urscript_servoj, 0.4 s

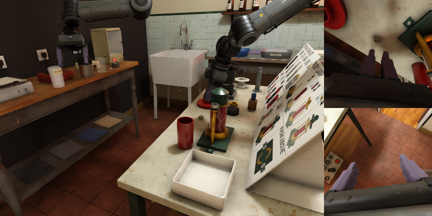R joints 29 -2 57 77 66 -101 22, 455 -474 250, 44 37 -82, 64 -77 0, 94. L joints 38 35 -98 95 -32 -33 64, 280 72 109, 5 -29 -95, 89 45 -9, 18. Torso joints 772. Base. Camera 1062 279 415, -80 -44 -40, -46 89 -4
servoj([0.5075, -0.0273, 0.9924, 1.3467, 1.1508, -1.7610, 0.3825]) # right
rq_move(0) # right
servoj([0.6580, 0.6025, -1.7019, 1.6512, -0.5638, -0.5701, 1.1088]) # left
rq_move(207) # left
set_torso([0.772])
set_base([0.000, 0.000, 0.0000])

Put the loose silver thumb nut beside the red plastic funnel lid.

servoj([0.5074, -0.0264, 0.9905, 1.3473, 1.1512, -1.7620, 0.3837]) # right
servoj([0.5531, 0.5972, -1.8232, 1.4046, -0.0586, -0.0659, 0.6125]) # left
rq_move(158) # left
set_base([0.000, 0.000, 0.0001])
